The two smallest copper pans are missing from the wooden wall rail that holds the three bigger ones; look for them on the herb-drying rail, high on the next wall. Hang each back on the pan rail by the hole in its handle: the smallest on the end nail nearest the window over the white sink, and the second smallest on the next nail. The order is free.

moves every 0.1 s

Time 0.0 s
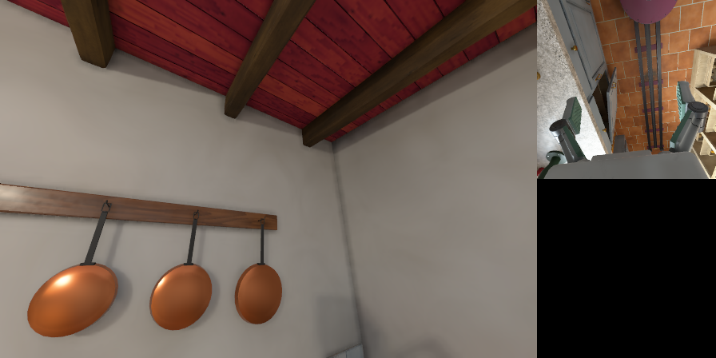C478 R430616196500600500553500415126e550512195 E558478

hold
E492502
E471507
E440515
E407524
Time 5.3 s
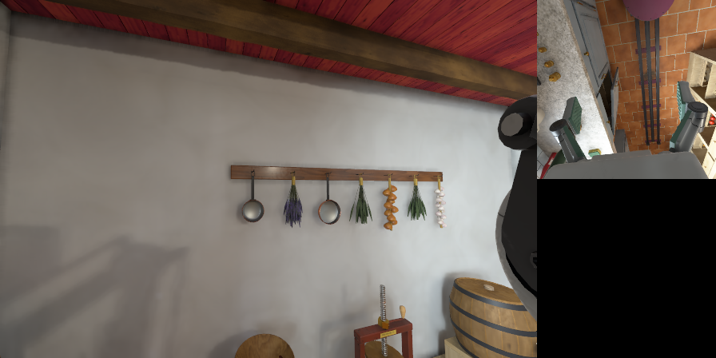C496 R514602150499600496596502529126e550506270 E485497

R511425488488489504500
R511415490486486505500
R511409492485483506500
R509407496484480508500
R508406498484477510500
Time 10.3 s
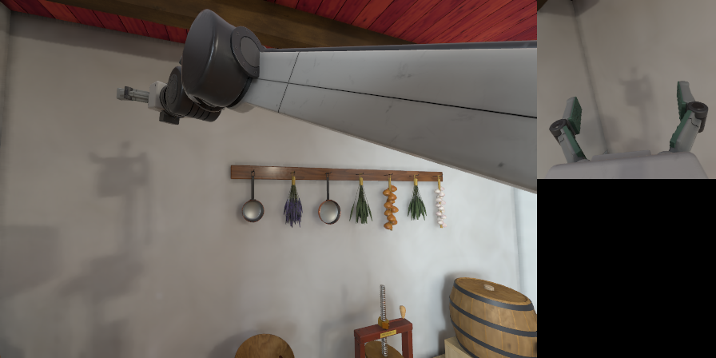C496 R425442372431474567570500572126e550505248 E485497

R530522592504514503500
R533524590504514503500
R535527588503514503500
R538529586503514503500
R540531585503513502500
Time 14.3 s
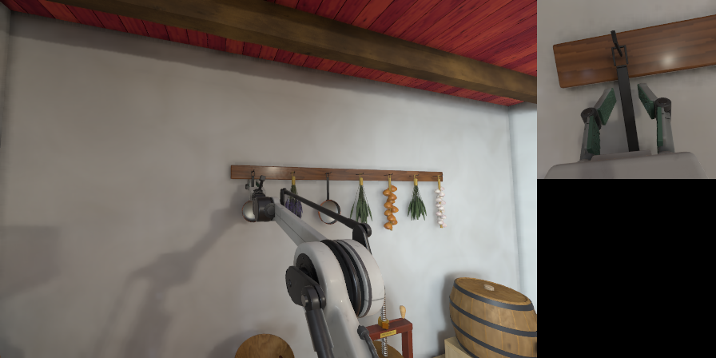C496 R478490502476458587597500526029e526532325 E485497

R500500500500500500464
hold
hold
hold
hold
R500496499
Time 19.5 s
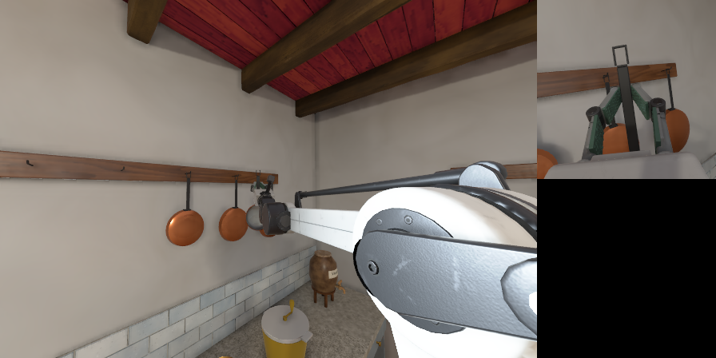C496 R487493465477458588597500526016e536510287 E485497

B474548576
B478545573
B482543569
B487540565
B490537560
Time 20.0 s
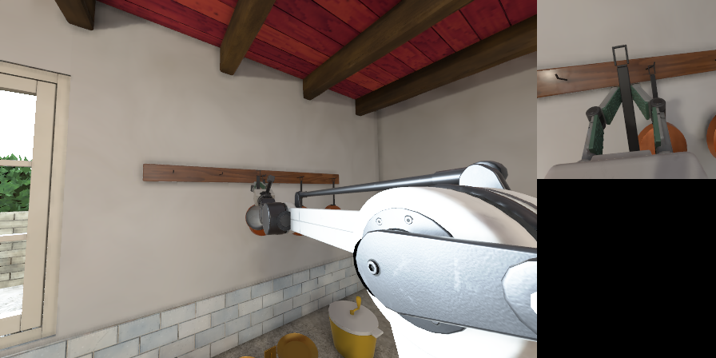C496 R487493465477458588597500526016e533510286 E485497

B492534555
B495530550
B496525544
B497521538
B499518532
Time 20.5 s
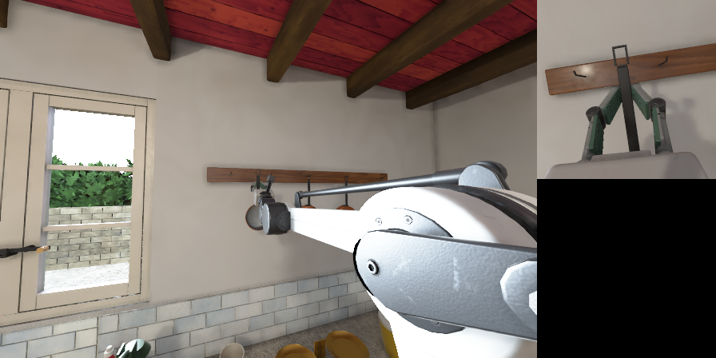C496 R487493465477458587597500526016e536510287 E485497

B500514525
B500510518
B500506512
hold
hold
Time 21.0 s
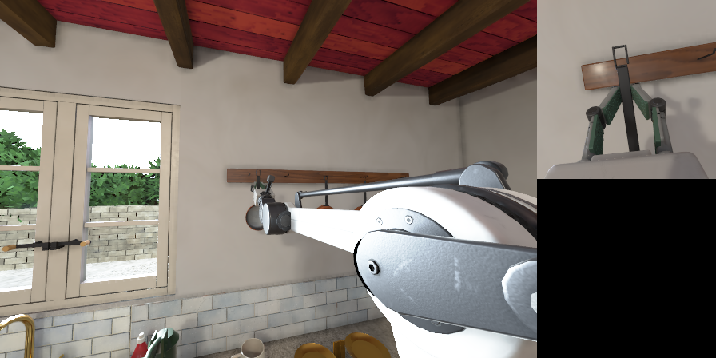C496 R487493465476458588597500526016e536510287 E485497

hold
hold
hold
hold
hold
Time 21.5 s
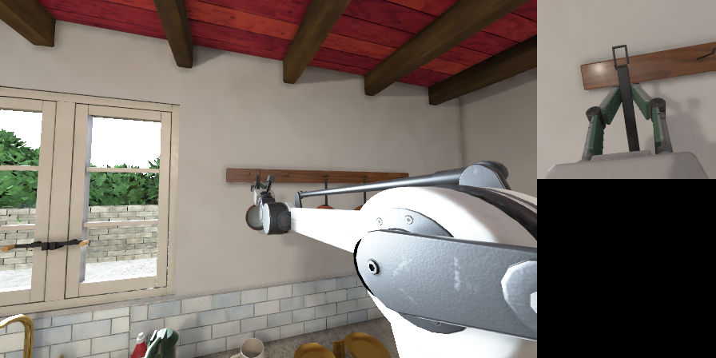C496 R487493465476458587597500526016e536510287 E485497

hold
hold
R496499505
R491499511
R483498522500501500500
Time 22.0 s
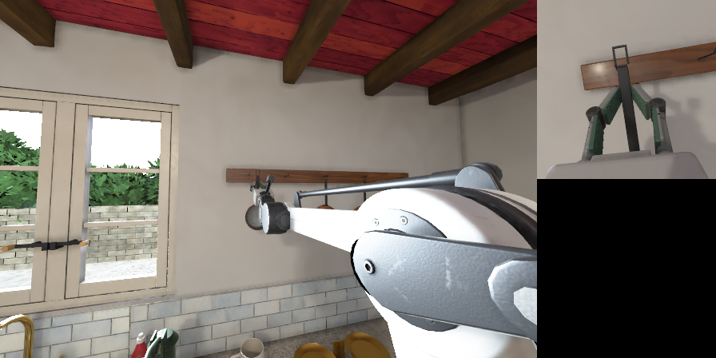C496 R486493466476458587597500526016e535511288 E485497

R477498531
R476498535500502500500
R477499536
R482499533
R486499530
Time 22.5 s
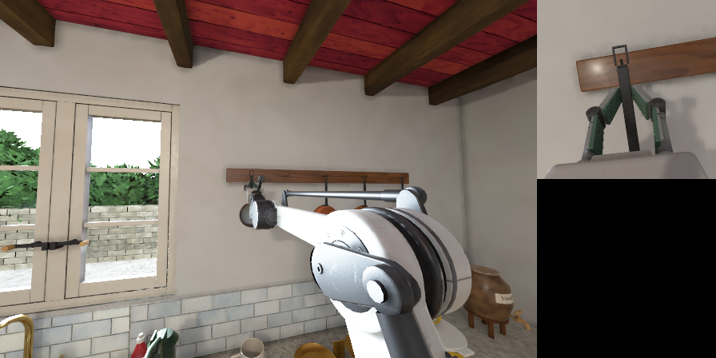C496 R477492479478458588597500524016e530517302 E485497

R491499526
R493500524
R494500522
R494500522
R495500521
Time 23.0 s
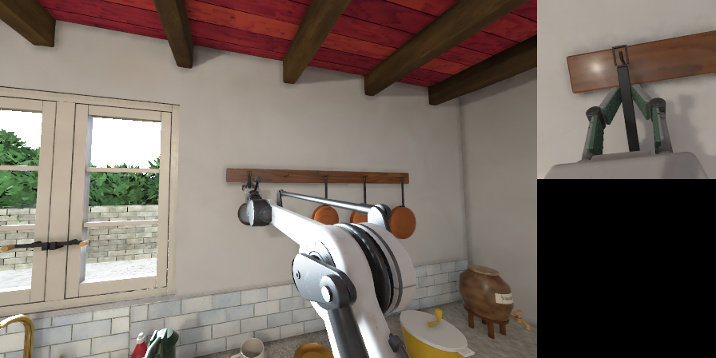C496 R474492490478458588597500524016e526524313 E485497

R495502520
R496505516
R497507512
R498508508
R499508506
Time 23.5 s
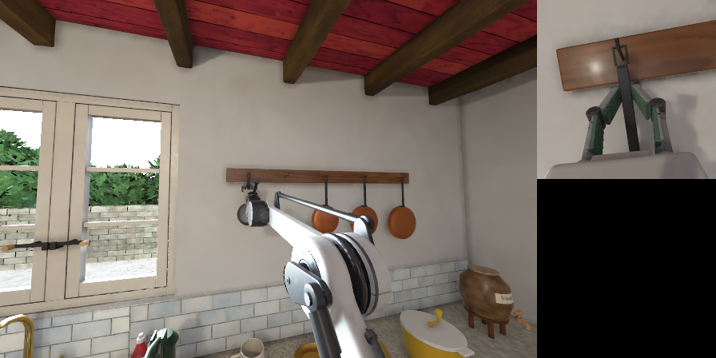C496 R472494496478458588597500524016e524528319 E485497

hold
R500503502
hold
hold
R500501500500500500533
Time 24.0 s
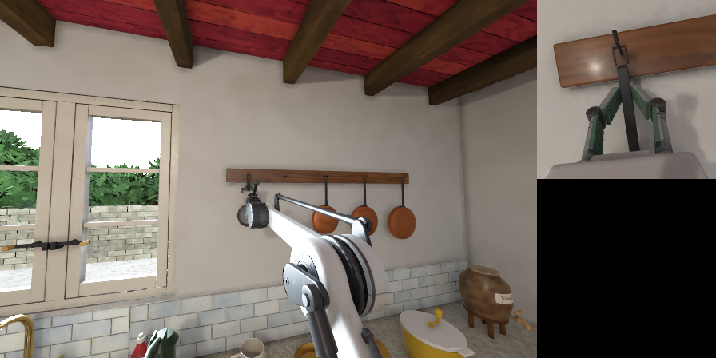C496 R472495497478458588597500524016e524529320 E485497

hold
hold
hold
hold
hold
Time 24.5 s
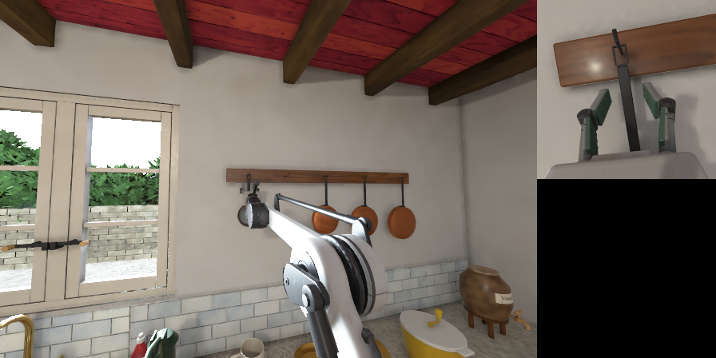C496 R472496497478458588597500524050e524529320 E485497

R501500497500500500540
R502500491
R504500481
R507500469
R511500459
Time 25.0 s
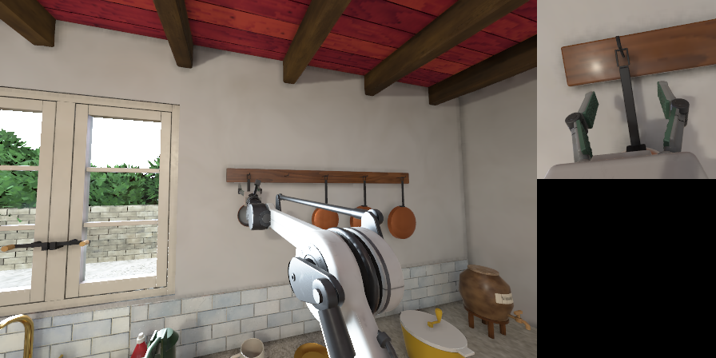C496 R473496492478458588597500524087e525525315 E485497

R515499453
R522499453
R530499457
R542499465
R552498476
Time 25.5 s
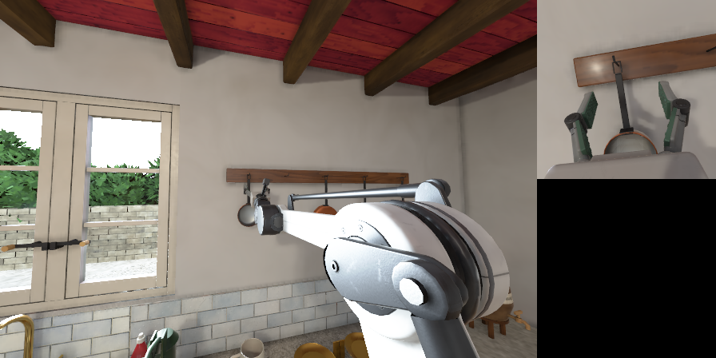C496 R485495473478458588597500524090e532514297 E485497

R560498487
R566498495
R568498499
R570497500
R570497501
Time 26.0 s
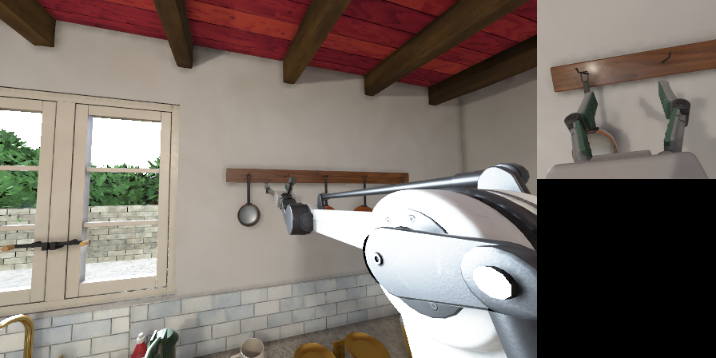C496 R512494471478458588597500524090e540511289 E485497

R570498501
R569498501
R569498501
R569497501500499500500
R570497501
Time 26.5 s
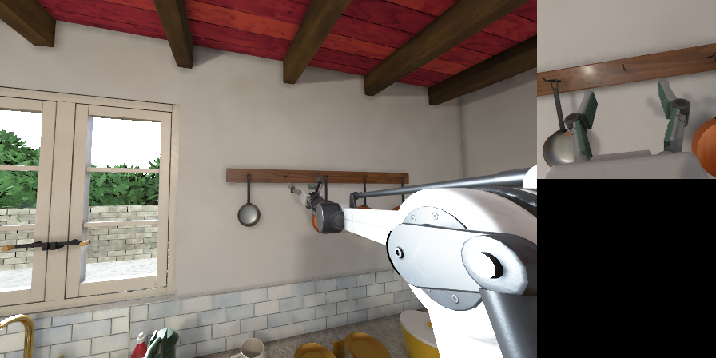C496 R541493471477458588597500525090e546510289 E485497

R570497501
R570498501
R569498501
R569498502
R570498501
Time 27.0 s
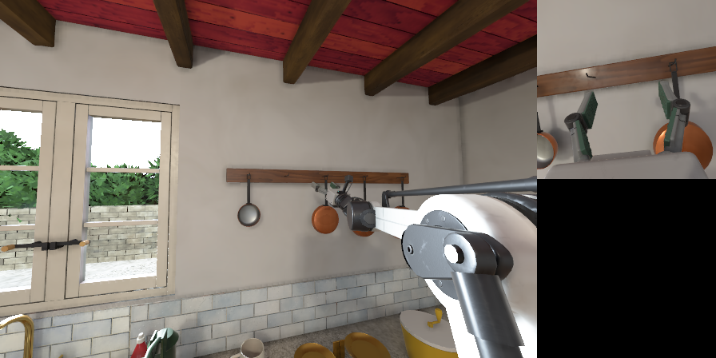C496 R566492472477458588597500526090e553512292 E485497

R570497501
R570497501
R569497501
R567498501
R562498501
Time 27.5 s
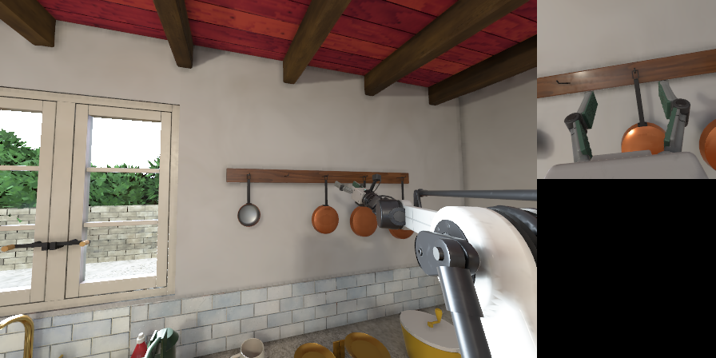C496 R597491472477458588597499526090e562516298 E485497

R552498500
R538499500
R524499500
hold
R504500500
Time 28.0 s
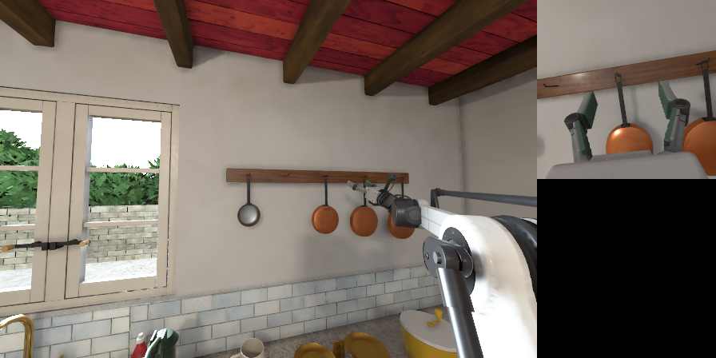C496 R610491472477458588597500526090e569519303 E485497

hold
R500500500500499500500
R500500500
hold
hold
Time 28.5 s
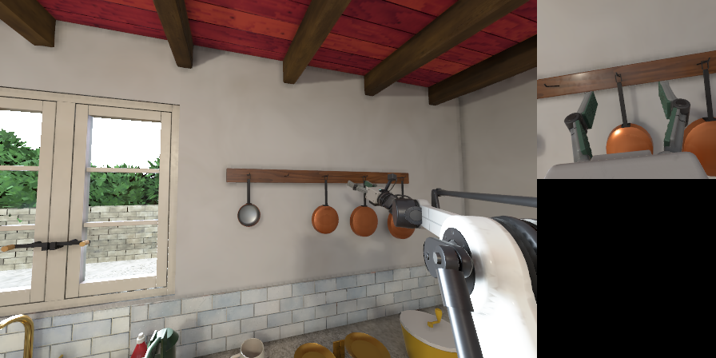C496 R610491472476458587596500526090e569519303 E485497

hold
B500498497
B500494492
B499490485
B499486479
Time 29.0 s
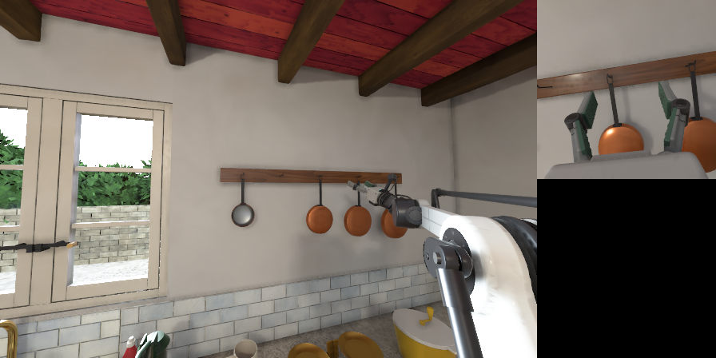C496 R610491472476458587596500526090e568519303 E485497

B501482474
B501478468
B501473463
B502469457
B503464452
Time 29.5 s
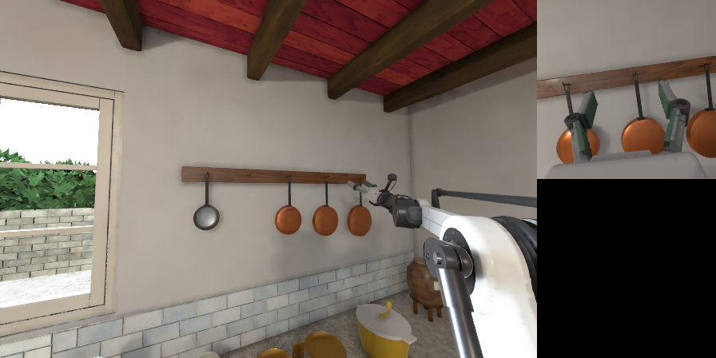C496 R610491472476458587596500526090e569519303 E485497

B506460448
B508456443
B510452439
B514448435
B517444432
